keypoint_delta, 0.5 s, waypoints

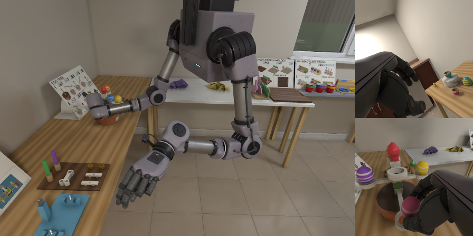R -438 588 1131, -44 81 39, 55 -9 83, 37, tips 15 22 124, 23 74 125, 5 74 125, -12 42 56, -28 40 51. L -107 438 364, -38 77 -51, 25 62 74, 41, tips 15 -19 124, 23 -75 126, 5 -74 125, -11 -40 66, -27 -38 59. Base. Camera 733, 2 48 88, 100 -4 0

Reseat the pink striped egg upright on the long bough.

R488515516504500499487509474t501515497i499492499m500494499r500500500l500500500 L500500500501503504498497497t500500500i500499500m500499500r500500500l500500500 B500500500
